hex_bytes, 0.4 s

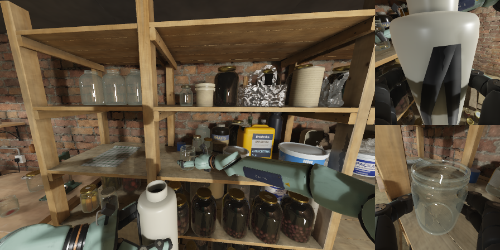R -3 320 656, -66 28 70, 73 0 69, 78, tips 0 -50 176, 15 49 178, -15 52 177. L -87 363 317, 87 24 42, 43 0 -90, 100, tips 0 63 177, 15 -60 178, -15 -59 178. Camera 392, 0 18 98, 100 0 0

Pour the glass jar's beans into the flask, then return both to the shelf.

80C820A757917A8840968800800800800800800800800800800800800800800800709800800800800800800800800800
